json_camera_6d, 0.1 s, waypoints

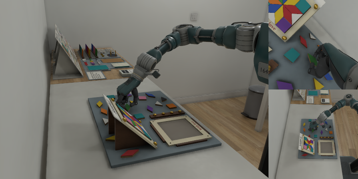R -31 84 988, -2 93 36, -86 16 -48, 11, tips 17 28 106, 17 65 108, 6 44 70, -9 40 62, -21 39 56. Base. Camera 1287, 2 -93 -37
{"arm": {"position": [-0.031, 0.084, 0.988], "rotation": [0.510, 0.317, -0.800, -0.860, 0.163, -0.484], "gripper": 0.011, "thumb": [0.017, 0.028, 0.106], "index": [0.017, 0.065, 0.108], "middle": [0.006, 0.044, 0.070], "ring": [-0.009, 0.040, 0.062], "little": [-0.021, 0.039, 0.056]}, "base": [0.000, 0.000, 0.000]}

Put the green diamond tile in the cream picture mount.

{"arm": {"position": [-0.019, 0.077, 0.974], "rotation": [0.511, 0.316, -0.800, -0.860, 0.163, -0.484], "gripper": 0.000, "thumb": [0.017, 0.030, 0.105], "index": [0.019, 0.060, 0.106], "middle": [0.006, 0.044, 0.069], "ring": [-0.009, 0.040, 0.061], "little": [-0.021, 0.040, 0.054]}, "base": [0.000, 0.001, 0.000]}
